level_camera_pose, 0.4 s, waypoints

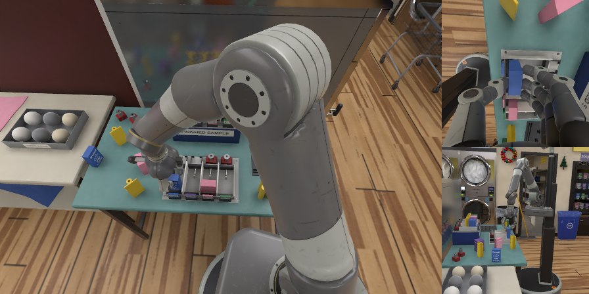R -185 712 348, 1 100 6, 6 -6 100, 23, tips 0 -24 176, 30 22 178, 0 22 178, -30 22 178. Base. Head 15 56. Camera 1704, 0 83 56, 100 0 0
R454678337501600506506494600023t500500500i500500500m500500500r500500500 B500500500 E500500

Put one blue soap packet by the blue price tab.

R454686337501600506506494600007t500512496i500494498m500492498r500494498
